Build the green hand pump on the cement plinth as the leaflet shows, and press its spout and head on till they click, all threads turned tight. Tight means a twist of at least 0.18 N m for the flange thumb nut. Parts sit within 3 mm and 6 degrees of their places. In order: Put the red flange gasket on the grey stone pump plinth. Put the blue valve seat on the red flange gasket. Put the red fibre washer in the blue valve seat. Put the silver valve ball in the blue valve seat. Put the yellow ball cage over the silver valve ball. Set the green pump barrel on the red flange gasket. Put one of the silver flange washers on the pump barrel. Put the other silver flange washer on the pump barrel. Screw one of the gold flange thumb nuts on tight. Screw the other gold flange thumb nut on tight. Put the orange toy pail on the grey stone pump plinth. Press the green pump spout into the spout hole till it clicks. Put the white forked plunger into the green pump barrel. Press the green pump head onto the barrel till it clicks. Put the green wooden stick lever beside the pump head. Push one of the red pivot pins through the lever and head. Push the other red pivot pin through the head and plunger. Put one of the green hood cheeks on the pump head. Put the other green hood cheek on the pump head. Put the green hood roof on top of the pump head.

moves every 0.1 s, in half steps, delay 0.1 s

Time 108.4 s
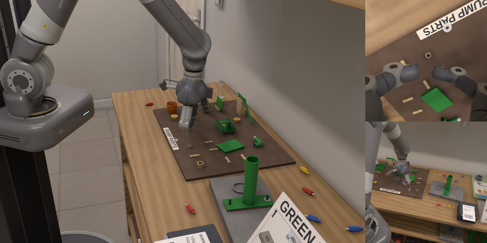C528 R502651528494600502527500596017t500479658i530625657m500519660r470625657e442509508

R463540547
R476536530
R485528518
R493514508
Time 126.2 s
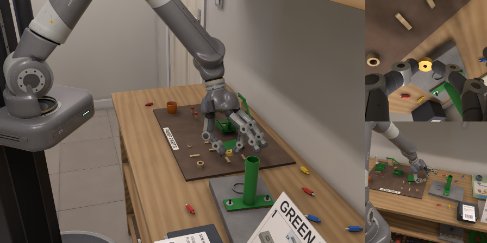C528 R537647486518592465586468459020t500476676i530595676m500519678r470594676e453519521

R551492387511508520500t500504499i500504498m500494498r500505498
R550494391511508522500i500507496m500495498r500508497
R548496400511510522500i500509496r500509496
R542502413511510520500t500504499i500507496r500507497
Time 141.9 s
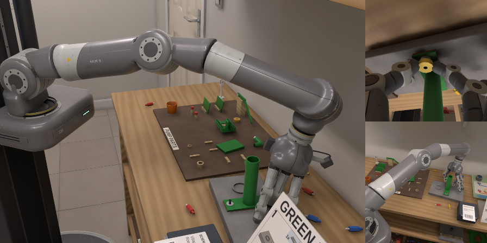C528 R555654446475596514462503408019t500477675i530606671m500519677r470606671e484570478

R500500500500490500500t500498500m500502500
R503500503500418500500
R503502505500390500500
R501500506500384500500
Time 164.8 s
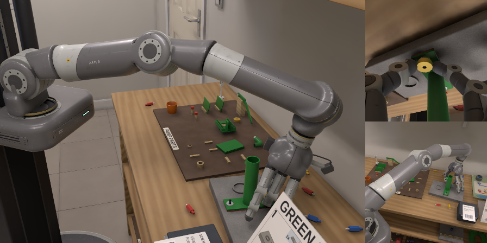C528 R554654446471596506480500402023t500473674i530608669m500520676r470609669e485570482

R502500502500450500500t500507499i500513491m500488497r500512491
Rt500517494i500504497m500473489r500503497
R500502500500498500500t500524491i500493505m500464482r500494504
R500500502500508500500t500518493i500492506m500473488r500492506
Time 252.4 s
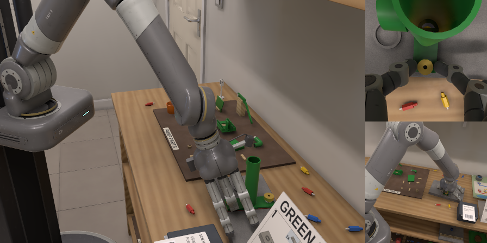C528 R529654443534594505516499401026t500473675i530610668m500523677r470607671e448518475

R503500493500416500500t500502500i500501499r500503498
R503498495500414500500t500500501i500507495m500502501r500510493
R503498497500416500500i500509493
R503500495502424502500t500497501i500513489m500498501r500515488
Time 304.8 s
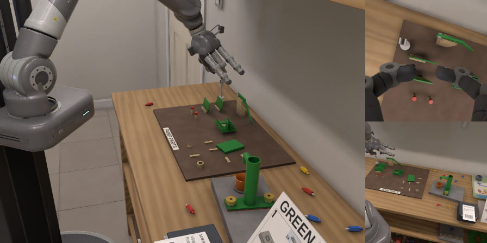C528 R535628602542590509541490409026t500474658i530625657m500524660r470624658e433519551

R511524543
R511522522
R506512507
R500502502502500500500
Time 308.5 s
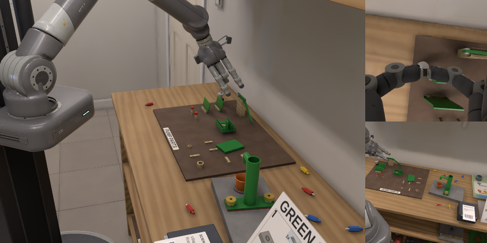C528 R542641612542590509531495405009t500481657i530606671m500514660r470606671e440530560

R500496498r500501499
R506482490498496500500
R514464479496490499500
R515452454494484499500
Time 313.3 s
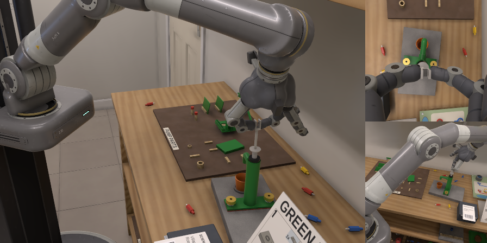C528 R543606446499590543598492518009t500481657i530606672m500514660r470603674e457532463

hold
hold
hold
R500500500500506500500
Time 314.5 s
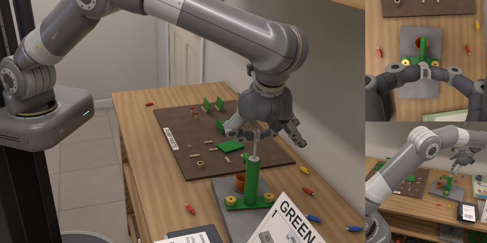C528 R543613446502590543599492512009t500481657i530606672m500514660r470603674e457532462

hold
R500500500
hold
hold
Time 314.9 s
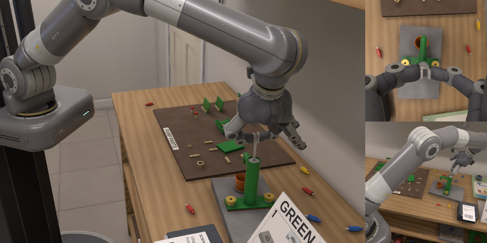C528 R543614446502590543599492512009t500481657i530606672m500514660r470603674e457532462

hold
R500500500498502500500
R500502500496506501500
R500510502496504501500
R500518502
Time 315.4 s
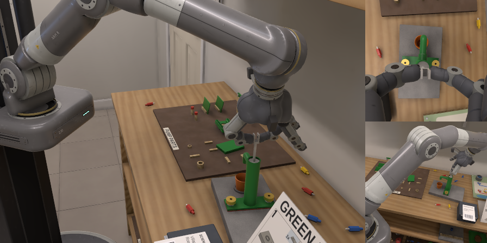C528 R543614446502591541599493510009t500481657i530606672m500514660r470603674e456531463

R500528500
R500530500
R500526500
R500518500
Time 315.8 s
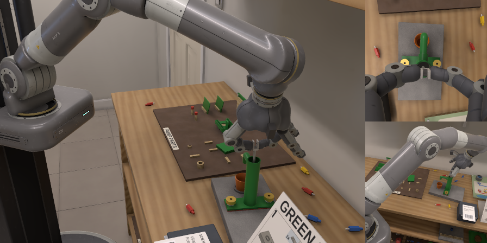C528 R543620446502591541599493510009t500481657i530606672m500513660r470603674e457532463

R500510500
hold
hold
hold
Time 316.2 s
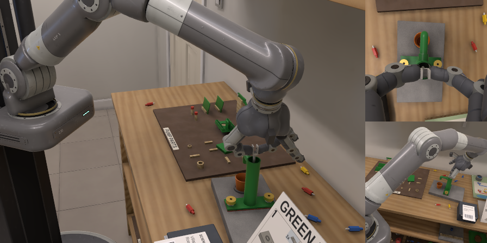C528 R543622446502591541599493510009t500481657i530606672m500513660r470603674e458533463

hold
hold
hold
hold
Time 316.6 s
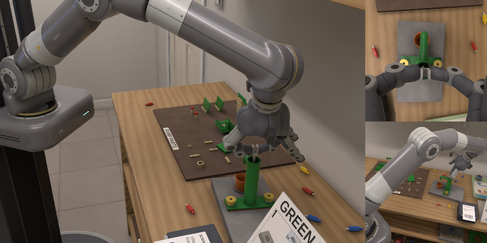C528 R543622446502591541599493510009t500481657i530606672m500513660r470603674e458533463

hold
Ri500501499m500493497r500506496
Rt500502500m500497499r500502499
Rt500499500i500501500m500501500r500501500
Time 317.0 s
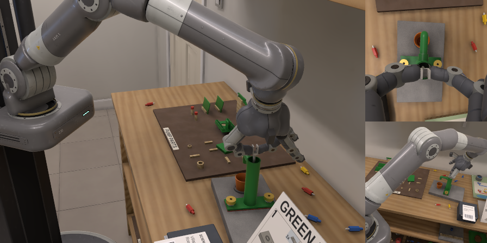C528 R543622446502591541599493510009t500481657i530605672m500514660r470603673e458533463

Rt500498500m500502500
Rt500497499i500503498m500503499
Rt500496499m500503499r500499501
Rt500495500i500508495m500506500r500508495
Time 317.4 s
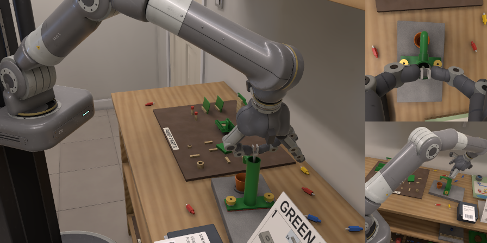C528 R543622446502591541599493510014t500479657i530606672m500516660r470603673e458533463

Rt500497500i500512491r500512492
Rt500499501i500514489r500512491
Ri500510492r500507495
Ri500508493r500510491
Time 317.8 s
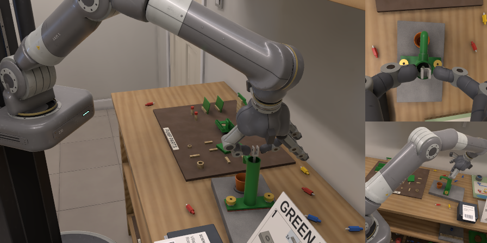C528 R543622446502591541599493510023t500476657i530618663m500521660r470613667e458533463

R500492498i500505496r500511491
R498482492
R497472488i500502498r500509492
R499468484r500504496
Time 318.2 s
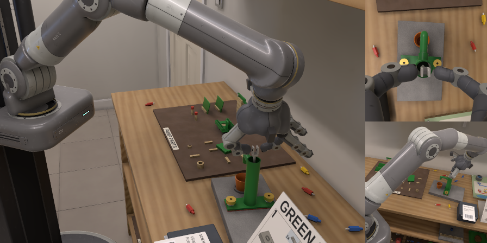C528 R543620445502591541599493510023t500476658i530625657m500522660r470621660e457532462

R499468486r500503497
R499476488i500504497r500503497
R500484492i500503497
Ri500504496
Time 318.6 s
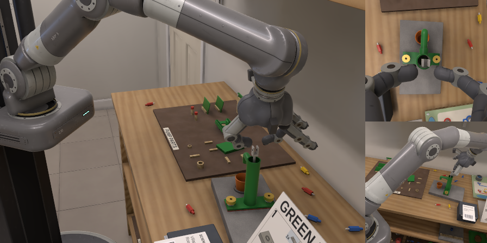C528 R543613442502591541599493510023t500476658i530623659m500522660r470622660e457532462

Ri500501499r500504496
hold
hold
R496484499500502500500r500503498
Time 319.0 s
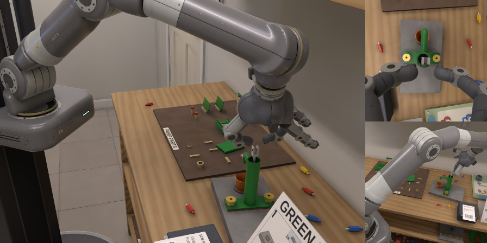C528 R543613442502591541599493510023t500476658i530625657m500522660r470622659e457532462

R491464498500506502500
R489456494500508502500
R489462494500506500500
R491478498500504500500
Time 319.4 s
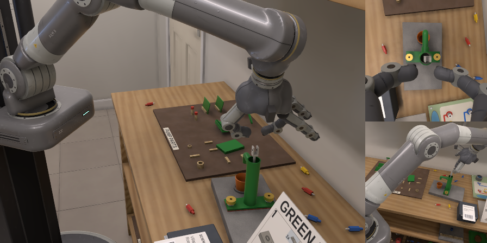C528 R541605441504591541600494506023t500476658i530625657m500522660r470624657e454529462

hold
hold
hold
hold
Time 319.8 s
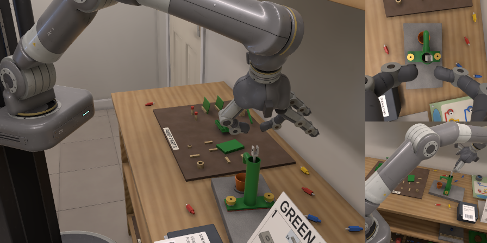C528 R540604441504591541600494505023t500476658i530625657m500522660r470625657e453528463

Rt500496504m500505504
Rt500480515m500522515
Rt500456521m500547520
Rt500441515m500554514
Rt500449505m500547504
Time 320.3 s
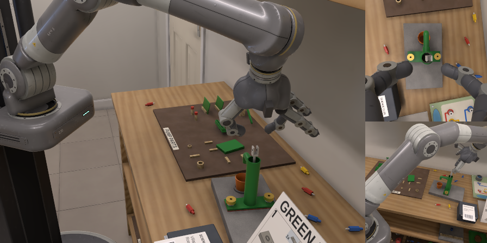C528 R540604441504591541600494505079t500451676i530625657m500553679r470625657e453528463

Rt500468497m500528497
Rt500485496
Rt500494498m500504499
Rt500499499m500499500
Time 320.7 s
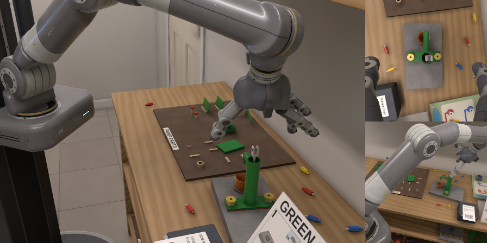C528 R540604441504591541600494505152t500409676i530625657m500590678r470625657e453528463

R500496498t500509500m500490500
R497492497500502500500t500511500m500488500
R493494495500506500500t500511499m500489499
R489500494500508502500t500509499m500489499
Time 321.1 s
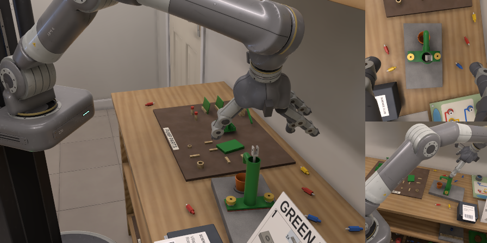C528 R540603440504591541600494504139t500417677i530625657m500580678r470625657e453527463

R489504494500508502500t500507500m500489500
R491510496500510502500t500506500m500488500
R491512496500510500500t500506500m500487500
R491516498500508500500t500507499m500488500
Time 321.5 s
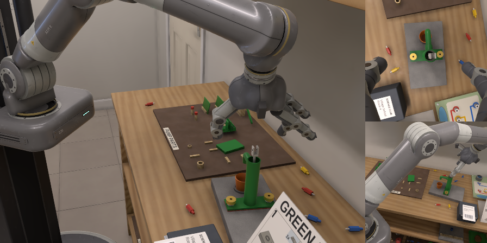C528 R538605439506591541600495496117t500426676i530625657m500566678r470625657e451526463

R491518496500508500500t500508499m500488500
R491522496500510502500t500508499m500488500
R489524496500510502500t500509500m500488500
R491524498500508500500t500509500m500488500
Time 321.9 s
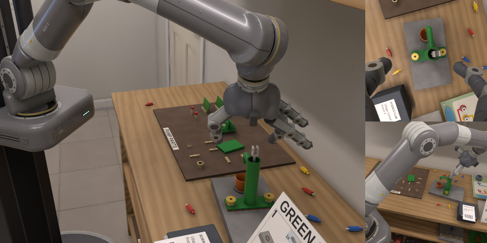C528 R536609438508591540599496489095t500434676i530625657m500552678r470625657e449524463

R491528498500508500500t500510500m500488500
R489530498500510500500t500510500m500488500
R489534496500510500500t500510500m500488500
R489534496500508502500t500510500m500488500
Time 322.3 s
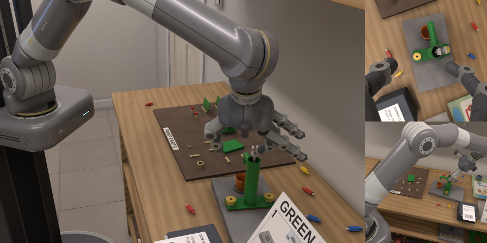C528 R534616438511591540598496483071t500444676i530625657m500538678r470625657e448523463

R489538498500508502500t500512500m500495500
R490540500500510500500t500512500m500495500
R490540500500510500500t500512500m500498500
R490538500502508500500t500512500
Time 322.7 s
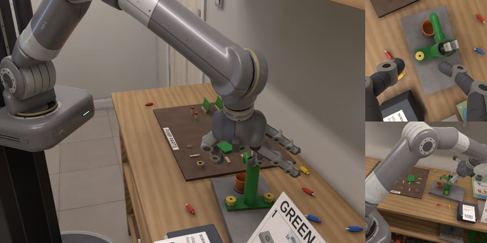C528 R531624437513591539597497476050t500456676i530625657m500530678r470625657e448524463

R492538500502508500500t500512500e507504503
R492536502500510502500t500503500i500499501m500494499r500499501e507502505
R493534504500510502500t500501500i500500499m500499500r500501500
R495532503500508500500t500502500i500499500m500497500r500500501
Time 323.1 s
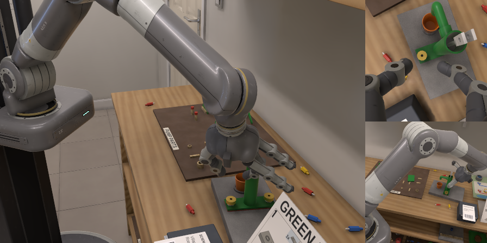C528 R530632438515591540595498469037t500466676i530624657m500526678r470624657e449524463

R497530503500508500500t500510498i500496503m500489497r500495504
R497530507500510500500t500504500i500501499m500502500r500499500
R499528506502510500500i500501500
R499524504502508502500
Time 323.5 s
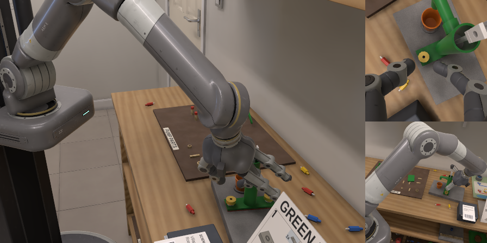C528 R529639439517590539593498462027t500471675i530623658m500522677r470622659e450525462

R499522506500508502500i500501499m500504501r500502499
R500520508500510500500
R502518508502510500500
R501516506502508500500
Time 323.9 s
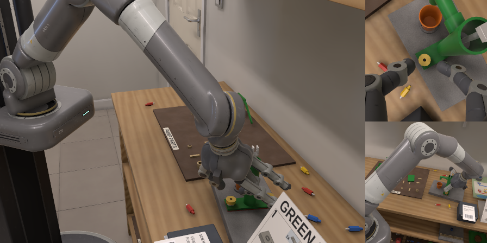C528 R529644440519590539590500456034t500470676i530624657m500528678r470625656e451526462

R503514505500508500500
R501512506500506500500
R501510506
R501508504
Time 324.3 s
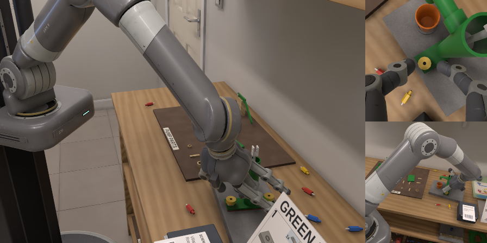C528 R530647441521590538588500452034t500470676i530624657m500528678r470625657e451527462

R501504504
R500502502
hold
hold
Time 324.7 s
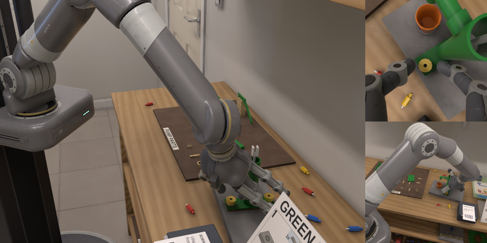C528 R530648442521590538588500452034t500470676i530624657m500528678r470625657e452527462

R498512502497522497500t500501500m500499500
R497524503494540493500t500503499i500499501m500495499
R495526503494530493500t500510497i500497503m500484495r500497503
R498522500t500503499i500500501m500496499r500499500
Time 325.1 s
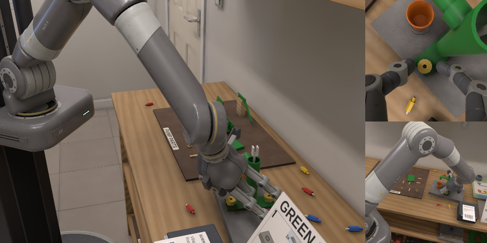C528 R529652442531590531577495436027t500473675i530624657m500523677r470624657e449524464

R500514498500502500500t500510497i500497503m500486495r500497502
R500506500t500500501i500501499m500499501r500501498
Rt500510497i500496504m500484495r500497503
Rt500519493i500492506m500472487r500494505
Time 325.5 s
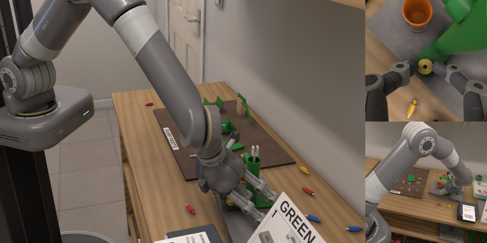C528 R530654442532590531576495435020t500476675i530623659m500519676r470622659e450524464

Rt500524490i500492506m500465482r500492506
R498502500500506500500i500492506r500492506
R498502502500534500500t500524490i500492505m500465482r500492505
R497502505500566500500i500492505r500492505
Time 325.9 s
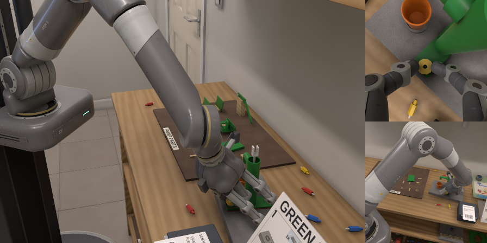C528 R530654442535590527569495428018t500477674i530613666m500518676r470613666e449523465

R497502505500582500500i500492505r500492505
R499502506500578500500t500518493m500472487r500495503
R506502507500550500500t500506498i500501499m500491496r500501499
Rt500499500i500505497m500502500r500505497
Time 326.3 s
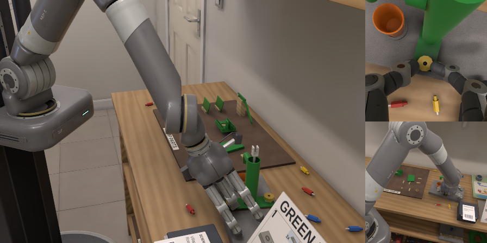C528 R528654442543590507525496403017t500477674i530606670m500517676r470606670e446517475

R509502502t500498500m500502500
hold
hold
hold
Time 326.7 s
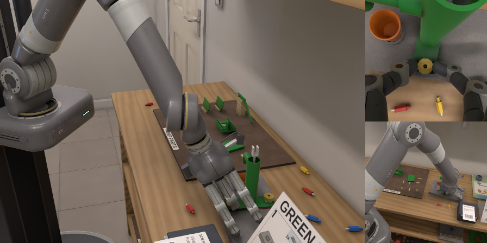C528 R529654443543590507524496403023t500474674i530611667m500520676r470611667e447517475

hold
R502500498498472498500
R503502495498444498500
R501502494500432500500
R501502496502436500500i500513490m500497500r500513490
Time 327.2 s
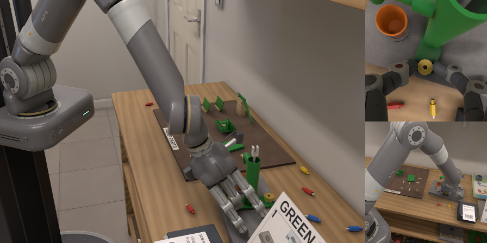C528 R529654442541590517549494413024t500474674i530611667m500521676r470611667e447520468

R502500498502460500500t500512497i500508494m500482494r500508495
R500500498t500521492i500499500m500469485r500499501
Rt500523491i500492506m500469484
R498500500500504500500t500521492m500472487r500492506
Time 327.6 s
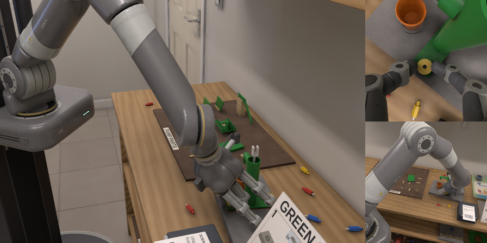C528 R530654442535590527569495428020t500475675i530616664m500518676r470617664e448523465

R498500500500520500500t500515495i500492505m500480492r500492505
R498498502500536498500t500511497i500492505m500486495r500492505e494482530
R498498502498544498500t500513496i500492505m500481493r500492505
R498500502498542500500t500511497i500495503m500484494
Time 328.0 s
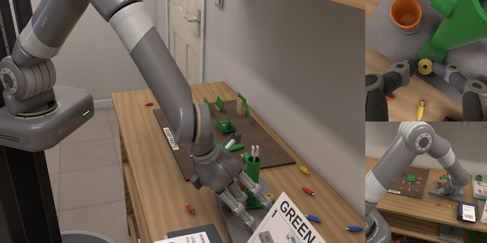C528 R529654442540589521555495417020t500475675i530606670m500519677r470607670e448520470

R496500501500526500500t500503499i500501499m500494498r500501499
Rt500498500i500505497m500500499r500505497
Rt500497500m500501499
Rm500500499
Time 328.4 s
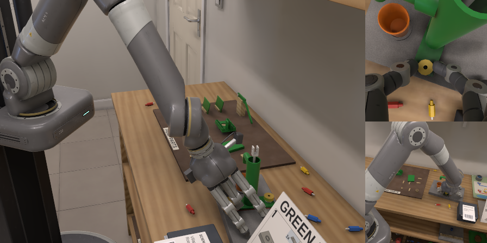C528 R529654442542589514541495409023t500474675i530607670m500521677r470607670e447519472

hold
hold
Rm500499500
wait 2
R491480498m500498500
R479456496498500500500
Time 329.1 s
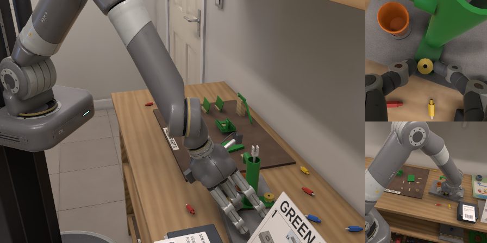C528 R528653442542590514542495409025t500473675i530608669m500521677r470609669e446518472

R464436502496500499500t500502500i500502498m500501500r500502499
R457422507491502498500t500501501i500509494m500504501r500508494
R453406510487502499500t500500501i500512491m500505501r500511492
R454392514485500497500t500499501i500511492r500511491
